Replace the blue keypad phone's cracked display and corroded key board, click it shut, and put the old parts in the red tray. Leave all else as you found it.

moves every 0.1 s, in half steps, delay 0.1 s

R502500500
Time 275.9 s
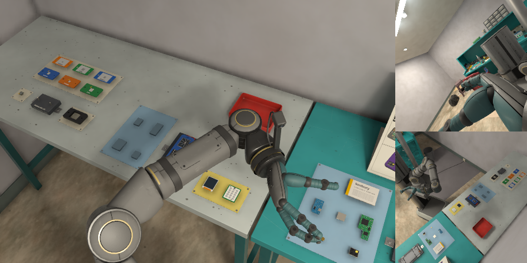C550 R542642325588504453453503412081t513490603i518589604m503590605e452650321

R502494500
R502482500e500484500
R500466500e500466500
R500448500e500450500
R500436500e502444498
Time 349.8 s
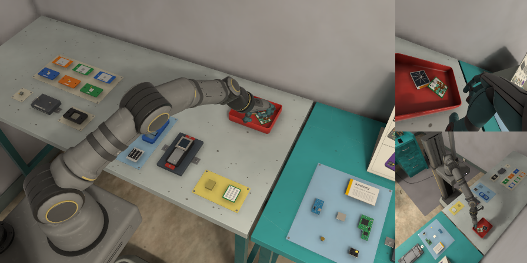C550 R530725444504600506598495519030t513510591i513569592m505536562e459634384

R447502376497552503500
R448506380497552503500
R448510380497552503500
R447514378497550503500
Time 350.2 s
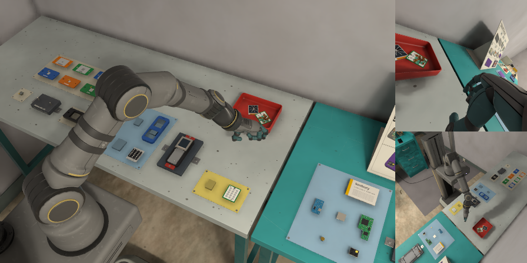C550 R521725422504600504599497489030t513510591i513569592m505536562e452624382

R446520374497550503500
R447526376497546503500
R449532384497540503500
R457530404499532503500
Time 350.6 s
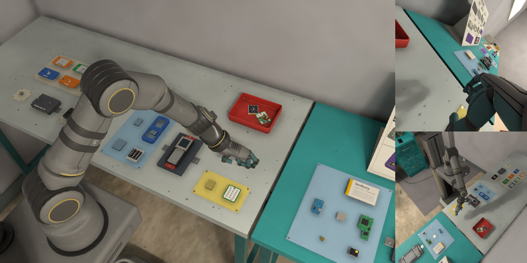C550 R512729401503600502592498462030t513510591i513569592m505536562e448619379

R470526430499522503500
R482518462
R492510482
hold
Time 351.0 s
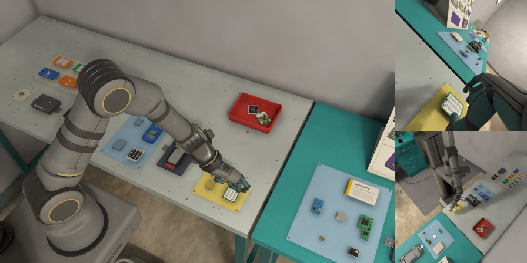C550 R507733390502600502587499451030t513510591i513569592m505536562e448619379

R500500500
hold
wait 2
R502508499
R504518499
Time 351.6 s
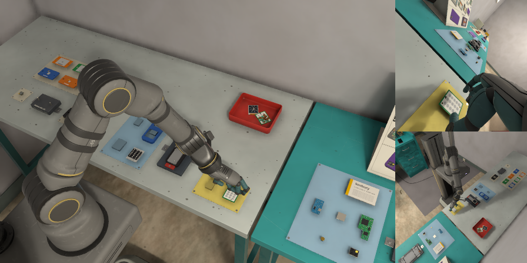C550 R507733390502600501587499451030t513510591i513569592m505536562e448619379

R506526500e508520518
R504528501
R503524501
R500518500t500501500i500497500
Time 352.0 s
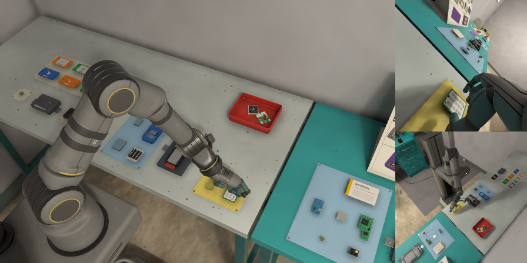C550 R508737390502600501587499451030t513510591i513569592m505536562e450622382

R500512500t501507500i501492500
Ri500497500
Rt501503499i501496499m500500499
Rt500499500i500498500m500500501
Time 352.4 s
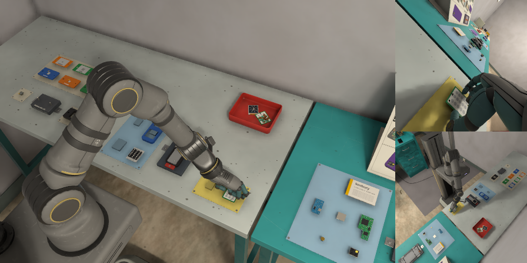C550 R508739390502600501587499451022t513515591i513564592m505536562e451623382

Rt500498500i500499500
Rt500502499i500497499m500500499
Rm500500497
Rt500504499i500496499
Rm500500497
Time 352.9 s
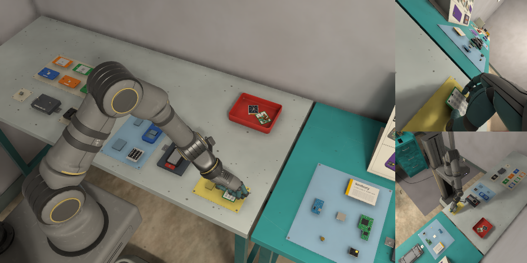C550 R508739390502600501587499451021t513515590i514562591m505536561e451623382

Ri500496499
Rm500500498
Ri501495499
hold
R502500499
R502498499
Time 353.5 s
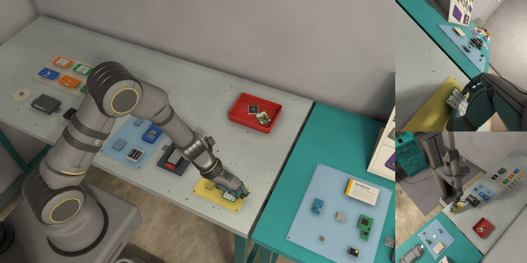C550 R508739390502600501587499451021t513516590i514562591m505536558e451623382

R502496499
R500494500
R500492500
R500492500
